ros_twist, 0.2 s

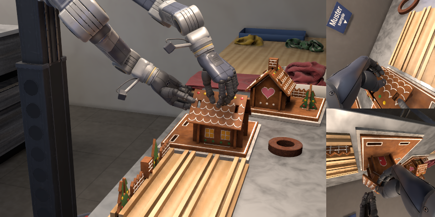R 503 -166 155, 94 -33 -5, 18 63 -76, 2, tips 17 38 124, 21 55 123, 4 54 122, -10 40 66, -22 39 60. L 580 -200 175, 0 22 -97, -87 49 11, 12, tips 15 -33 124, 21 -60 125, 4 -61 125, -12 -61 122, -27 -63 109. Base. Camera 815 -1348 559, -31 89 -33, 95 32 0

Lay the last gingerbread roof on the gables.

right_twist: {linear: {x: 0.002, y: 0.020, z: -0.020}, angular: {x: -0.14, y: -0.08, z: 0.04}}
right_gripper: {position: 0.000}
right_thumb: {thumb_x: 0.000, thumb_y: 0.000, thumb_z: 0.000}
right_index: {index_x: 0.000, index_y: 0.000, index_z: 0.000}
right_middle: {middle_x: 0.000, middle_y: 0.000, middle_z: 0.000}
right_ring: {ring_x: 0.000, ring_y: 0.000, ring_z: 0.000}
right_little: {little_x: 0.000, little_y: 0.000, little_z: 0.000}
left_twist: {linear: {x: 0.000, y: 0.000, z: 0.000}, angular: {x: 0.00, y: 0.00, z: 0.00}}
left_gripper: {position: 0.012}
left_thumb: {thumb_x: 0.000, thumb_y: 0.000, thumb_z: 0.000}
left_index: {index_x: 0.000, index_y: 0.000, index_z: 0.000}
left_middle: {middle_x: 0.000, middle_y: 0.000, middle_z: 0.000}
left_ring: {ring_x: 0.000, ring_y: 0.000, ring_z: 0.000}
left_little: {little_x: 0.000, little_y: 0.000, little_z: 0.000}
cmd_vel: {linear: {x: 0.000, y: 0.000}, angular: {z: 0.00}}
